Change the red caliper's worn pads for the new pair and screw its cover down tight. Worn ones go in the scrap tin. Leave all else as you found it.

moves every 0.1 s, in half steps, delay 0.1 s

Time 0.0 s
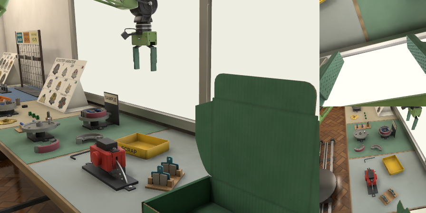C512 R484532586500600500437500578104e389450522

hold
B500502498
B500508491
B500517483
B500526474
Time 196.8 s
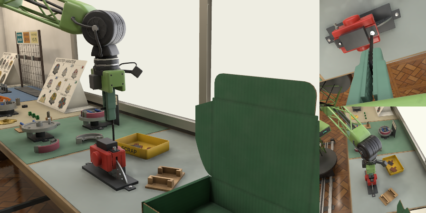C512 R466556465501600502561501421004e358463491

R504500497500420500500
R504500497500418500500
R504500497500418500500
R505500498500420500500
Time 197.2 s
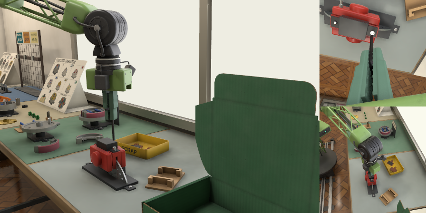C512 R467556464500600502595501470004e359464490

R506500501500424500500
R504500500500426500500
R503500502500422500500
R503500502500420500500
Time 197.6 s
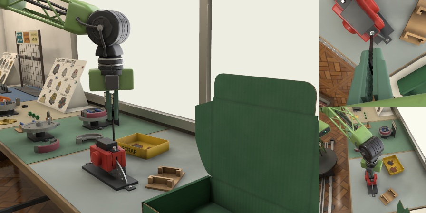C512 R468556464499600501596501527004e360466490

R504500505500420500500
R503500504500418500500
R503498504500418500500
R503500504500420500500
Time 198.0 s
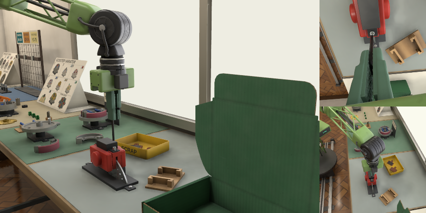C512 R469556465498600500563501577004e361466491

R503500504500422500500
R502500505500424500500
R500500504500424500500
R500500504500422500500
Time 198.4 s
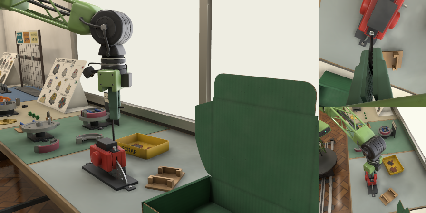C512 R469556466498600500510501599004e361467492

R498498503500420500500
R498500503500418500500
R498500503500418500500
R496500503500420500500
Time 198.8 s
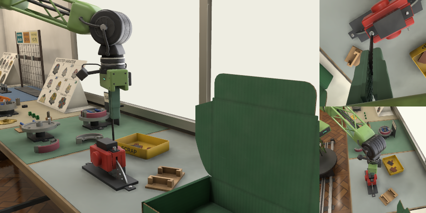C512 R469556466499600499452501588004e360466493

R496500503500422500500
R496500503500426500500
R496502503500438500500
R497500501500454500500
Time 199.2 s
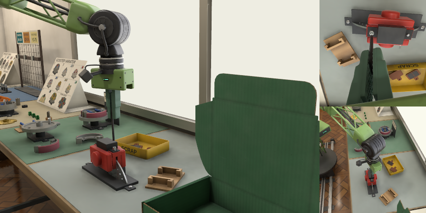C512 R468556467500600498412501548004e359464493

R498500499500474500500
R500500500
hold
R500500500500500500500
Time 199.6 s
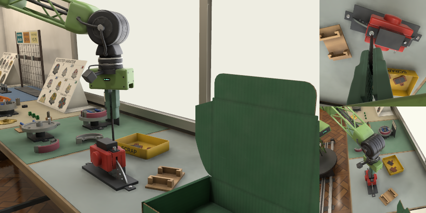C512 R468556467500600498406501533004e359464493

hold
hold
R502502501
R503504499
R503508499501500503500
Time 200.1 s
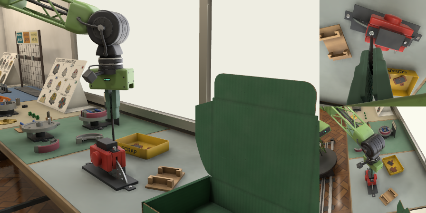C512 R468556467500600498406501533004e359464493

R501508498501502503500
R501508498500512500500
R500504500500526500500
R503502499500546500500
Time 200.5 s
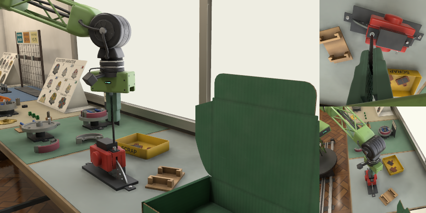C512 R469558467499600499408500539004e360465493

R504502497500564500500
R502498497500574500500
R504498497500580500500
R504502497500582500500
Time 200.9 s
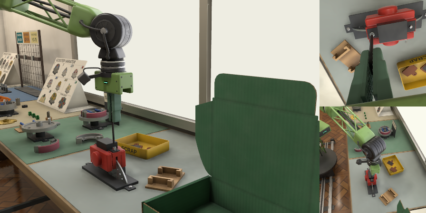C512 R469558466498600499437500578004e361466492

R502500497500580500500
R500500496500580500500
R500500496500582500500
R500500496500582500500
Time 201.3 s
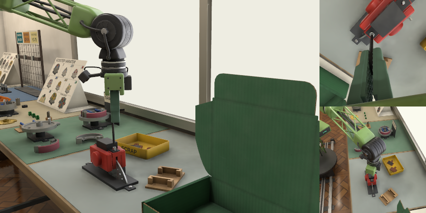C512 R470558466498600500493500600004e361467492

R500500496500580500500
R500500496500580500500
R497500496500580500500
R497500498500578500500
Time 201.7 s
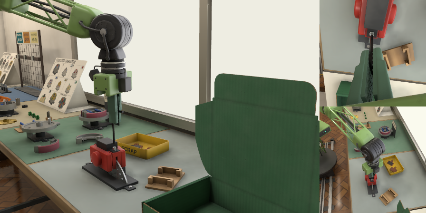C512 R470558465499600501544500590004e361467491

R497500498500576500500
R497500496500578500500
R495498497500580500500
R495500497500580500500
